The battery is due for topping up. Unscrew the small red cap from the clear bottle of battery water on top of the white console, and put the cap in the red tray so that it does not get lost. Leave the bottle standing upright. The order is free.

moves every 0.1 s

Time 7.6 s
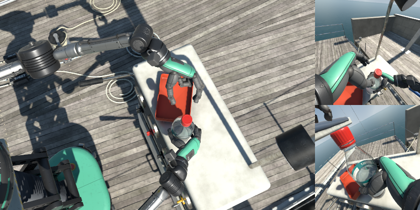C569 R524735317473550582595500531061t516505624i520580626m503582626r488584622l472578609e450718213 L522688325508578437401499486052t515487624i523420625m507419625r490460566l479461560e413678355

hold
L499500500
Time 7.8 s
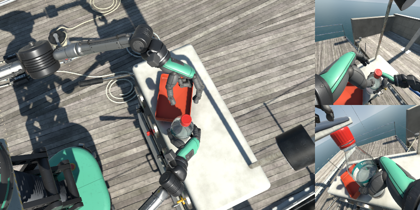C569 R523735317472550582595500532061t516505624i520580626m503582626r487584622l472578609e450718213 L522688325508578438401500487052t515487624i523420625m507419625r490460566l479461560e413678355

hold
hold
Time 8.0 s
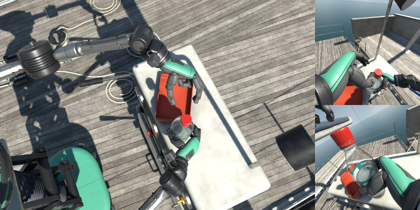C569 R523735317472550582595500532061t516505624i520580626m503582626r487584621l472578609e450718213 L522688325508578438401500487052t515487624i523420625m507419625r490460566l479461560e413678355

hold
R499498500 L498498500
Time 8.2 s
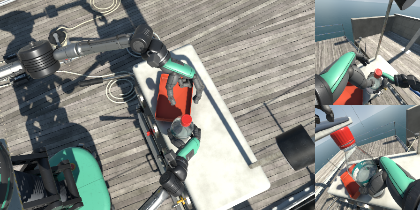C569 R523735317472550582595500532061t516505624i520580626m503582626r487584621l472578609e450718213 L522688325508578438401500486052t515487624i523420625m507419625r490460566l479461560e413678355

Rt499532496m501489497
hold
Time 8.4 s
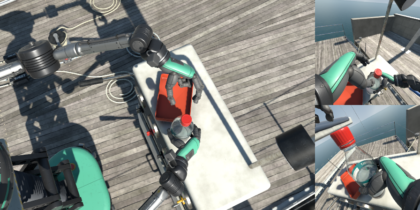C569 R523735317472550582595500532061t516505624i520580626m503582626r487584621l472578609e450718213 L521688325508578438401500486052t515487624i523420625m507419625r490460566l479461560e413678355

hold
L501505491
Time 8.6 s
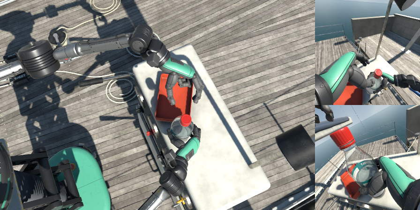C569 R523735317472550582595500532061t515505624i520579626m503582626r487584621l472578609e450718213 L521688325508578438401500486052t515487624i523420625m507419625r490460566l479461560e413678355

L502512482
L503518478
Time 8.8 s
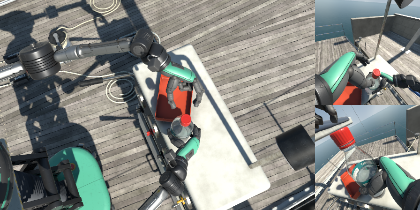C569 R523735317472550582595500532061t515505624i520579626m503582626r487584621l472578609e450718213 L522690321508578438401500487052t515487624i523420625m507419625r490460566l479461560e413680354

L503520479
L501517484
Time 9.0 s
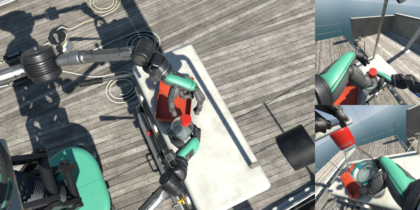C569 R523735317472550582595500532061t515505624i520579626m503582626r487584621l472578609e450718213 L523695316508578438401500487052t515487624i523420625m507419625r490460566l479461560e413682353

L500511490t500498500i500502500m500502500
L500506495t500495500l500500499
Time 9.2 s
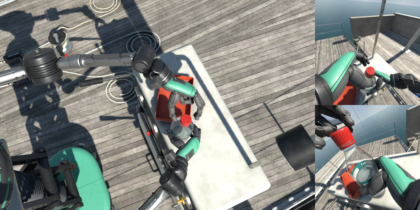C569 R523735317472550582595500532061t515505624i520579626m503582626r487584621l472578609e450718213 L523698314508578438401500487052t515486624i523420625m507420625r490460566l479461560e413684353

Lt500498500
L499500499t500495500i500502500m500502500
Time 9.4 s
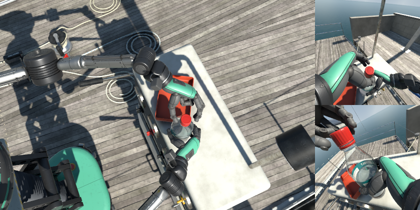C569 R523735317472550582595500532061t515505624i520579626m503582626r487584621l472578609e450718213 L523698314508578438401500487047t515483624i523421625m507421625r490460566l478461559e414685352

Lt500501500i500501500m500501500
hold
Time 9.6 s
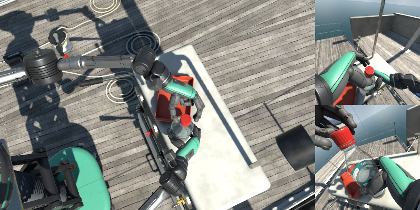C569 R523735317472550582595500532061t515505624i520579626m503582626r487584621l472578609e450718213 L523699313508578438401500487045t515483624i523422625m507422625r490460566l478461559e413685352

Li500499500
Lt500497500i500502500m500503500
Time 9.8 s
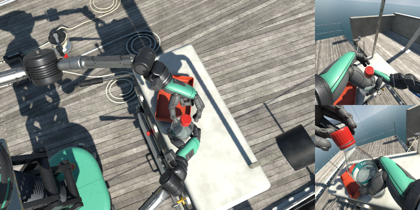C569 R523735317472550582595500532061t515505624i520579626m503582626r487584621l472578609e450718213 L523699314508578438401500487047t515484624i523422625m507422625r490460566l478461559e413685352

L499499500500501500500t500491500i500508500m500508500
L499500499t500488500i500512500m500512500
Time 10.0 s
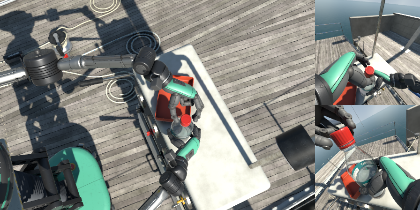C569 R523735317472550582595500532061t515505624i520579626m503582626r487584621l472578609e450718213 L523699314508578438401500487037t515479624i523427625m507427625r490460566l478461559e414685352

Lt500489500i500512500m500512500
Rt498532496i501482497 Li500508500
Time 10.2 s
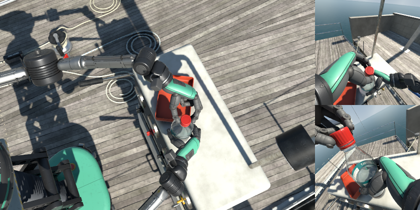C569 R523735317472550582595500532061t515505624i520579626m503582626r487584621l472578609e450718213 L523699313508578438401500487030t515476625i524431626m507431626r490460566l478461559e414685352

Lt501489497i499503499m499503498r500500499
Lt502476492i499507497m499507496r500500497l501500497
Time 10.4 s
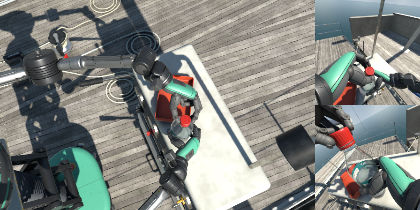C569 R523735317472550582595500532061t514505624i521579626m503582626r487584621l472578609e450718213 L523699313508578438401500487029t515476625i524432626m506432626r490460565l478461559e414685352

Lt503468488i498512496m499511494
L499500500500499500500t503471489i498513495r500500497
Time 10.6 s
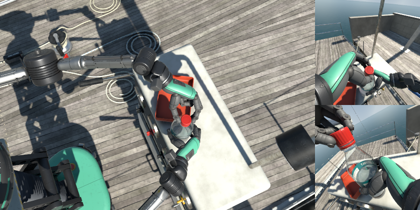C569 R523735317472550582595500532061t514505624i521579626m503582626r487584621l472578609e450718213 L523699313508578438401500487028t515474624i524431625m506431625r490460563l479461557e414685352

L499499500500496500500t503470489i498517495m500516494r500500497l501499498
R499497500500501500500 L498499500500492500500l501499498
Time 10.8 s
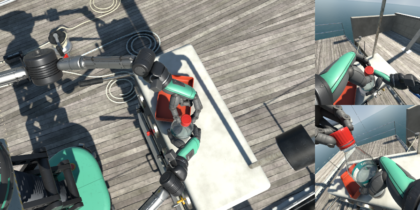C569 R523735317472550582595500532061t514505624i521579626m504582626r487584621l472578609e450718213 L523699313510578438401500483027t515474624i524432625m507431625r490460561l479460556e413685353

R499497499500503500500 L497499500500485500500r500500497l500499498e492505514
R499498499500505499500t500532496m501489497 L496500499500477500500r500499497l500500498
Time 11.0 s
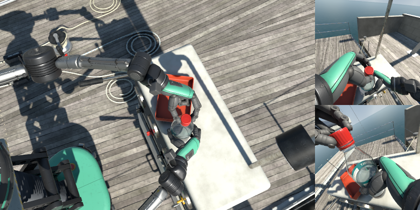C569 R523735317474550583596501529061t514505624i521579626m504582626r487584621l472579609e450718213 L523699313518578440404500471027t512473624i524432625m507431625r490460560l479460554e412686356

R499498499500506499500 L495501497500469500500
R499498500500507500500 L495501496500462500500t508471490m498518493r500499497l500499498
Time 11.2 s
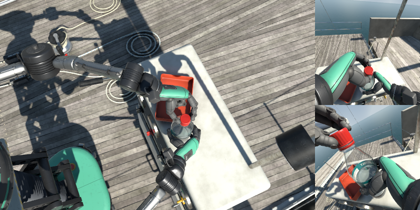C569 R523735317477550583597501526060t513505624i521579626m504582626r487584621l472579609e449718212 L522699313532578446414499449026t509472623i525432625m508430626r490459558l479460553e410687358

R500497499500508500500t503532496l502495500 L497500496500458500500t511471490m498519492l500499498
R500497499500509499500 L498500496501457500500t513472490r500499498
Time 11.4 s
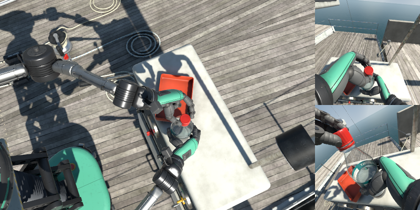C569 R523735317482550585598501520060t513505624i521579626m504582625r487584621l472579609e449719211 L522698313547578458434499425027t513473624i524432625m507431626r490459557l478459552e411687357

R500497499500508499500 L498500495501458500500e518489466
R500497499500508500500 L498500494500459500500e519481459
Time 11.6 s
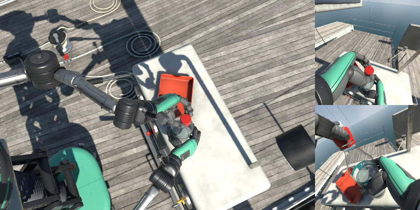C569 R524735317487550585599500515060t514505624i521579626m504582625r487584621l472578609e448720210 L522698313558578474460500408027t515474624i524432625m507432625r490458556l478459552e414685350

R500497500500507500500 L498500493500462500500t506470489m499516494r499498499l500499499e518472454
R499497500500506499500 L498500494500467501500t504477493i498512497m499512496r500499499e514470452
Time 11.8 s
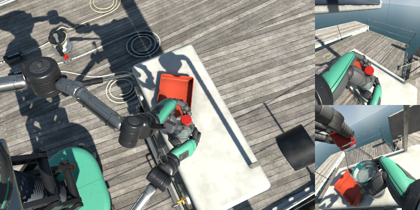C569 R524735317492550586600500510060t514505624i521579626m504582625r487584621l472578609e447721210 L523698312563577491486500401027t515474624i524432625m507432625r490457556l478458551e418679341

R499497500500504499500 L498499496500476501500t501492498i499504499m499504499r500501500l501500500e508477460
R499498500500502500500t503532496i499482496r500496500l502497500 L498499497500486501500t500501500i500499500m500499500r500501501l500501501e504483473
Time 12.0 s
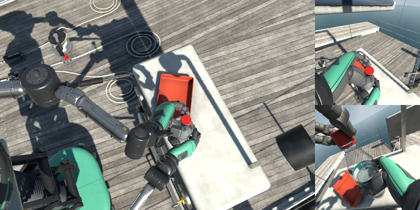C569 R524735317494550586600500507060t515505624i521579626m504582625r487584621l472578609e446722210 L522698312563577499498500400028t515475624i524432625m507431625r490458556l478458551e420674332

L499500499500494501500t501501500i500498500
L499500501500499500500t501501500i500498500m500498500
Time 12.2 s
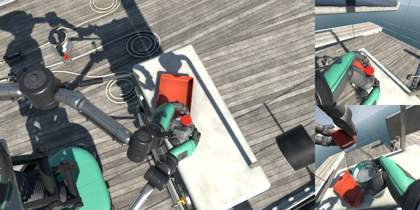C569 R524735317494550586600500507060t515505624i521579625m504582625r487584621l472578609e446723210 L522699312563578503504500400032t515477624i524430625m507430625r490458557l478459552e420672329

L499499501499504500500t501501500i500498500m500498500e498494511
R499498500500498500500 L499499502499510500500t501506500i500495500m500494500r500500501l501500501e497494522
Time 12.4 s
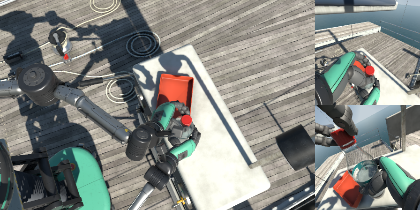C569 R524735317494550586600500507060t516505624i521579625m504582625r487584621l472578609e446723210 L522699312563578499499500400033t515477624i524429625m507428625r490458557l478459552e420671331

R499498500500496500500 L499499503500522500500t500508500i500493500m500493500r500500502l501502503
R499498500500494500500 L500499505500534500500t500506500i500495500m499496500r500501506
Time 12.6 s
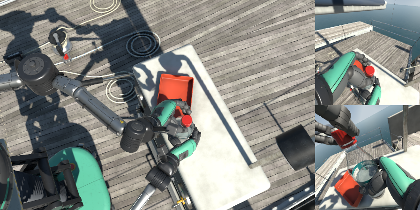C569 R524734317491550586599500511060t516505624i521579625m504582625r487584621l472578609e446721210 L522699312562578487480500402044t516483624i524425625m507423625r490458558l478460554e419671339

R499501500499493500500 L500500507500542500500r500500504l500501505e479509560
R500499500500492500500 L501498506499546500500r500501503e477509552
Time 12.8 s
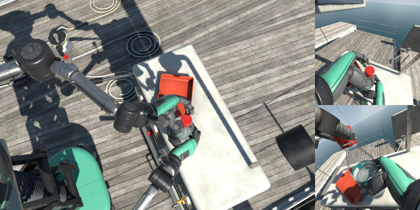C569 R524735317486550585599500516060t516505624i521579625m504582625r487583621l472578609e448720210 L522699313554578469450500414046t515484624i524424625m506423625r490459562l478461556e415673351

R500499499500492500500 L501499505499547500500r500500502l501500503e480509539
R500497499500492500500 L502498503500546499500t500499500r500500502l501500502e485502525
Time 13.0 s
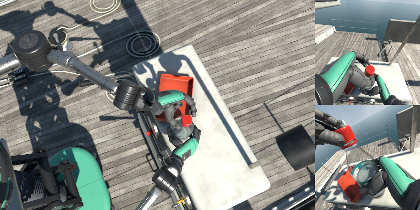C569 R524735317481550584597500522060t516505624i521579625m504582625r487583621l472578609e449719210 L522699313539578452423499436046t515484624i524424625m506423625r490459563l479461558e410675360

R499498498500493500500 L503497503499541499500r500500502
R499498499500494500500 L504496503499537499500r500500502l500500501
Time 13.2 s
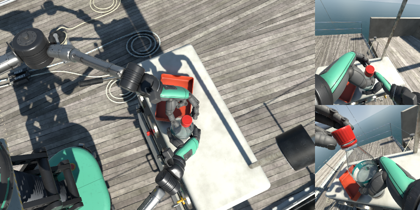C569 R523735317476550583596500527060t516505624i521579625m504582625r487583621l472578609e450718211 L522699313524578442408499460045t515483624i524424625m506423625r490459564l479461559e409675362

R500498499500495500500 L503498502499530498500l500500501
R500497500500496500500 L502498500499521498500r500500502
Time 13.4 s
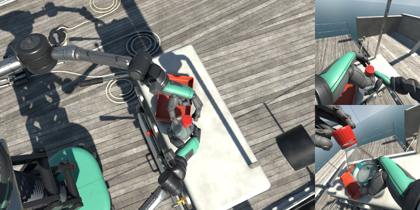C569 R523735317473550582595500531060t516505624i521579625m504582625r487583621l472578609e450717212 L523699313512578438402500480045t515483624i524424625m506423625r490459565l479461559e410677359

L501499500500512499500r500501501
hold
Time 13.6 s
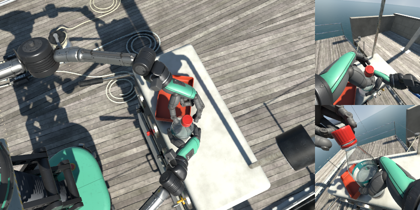C569 R523735317472550582595500532060t516505624i521579625m504582625r487583621l472578609e451717212 L523698313508578437401500487045t515483624i524423625m506423625r490460566l479461560e412678356

hold
Rt500532497i499482497r500496500
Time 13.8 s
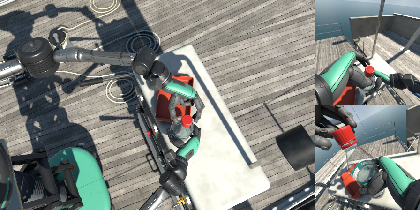C569 R523735317472550582595500532060t516505624i521579625m504582625r487583621l472578609e451717212 L523698313508578438401500487045t515483624i524423625m506423625r490460566l479461560e412678356

hold
Lt500494500i499506500m500505500
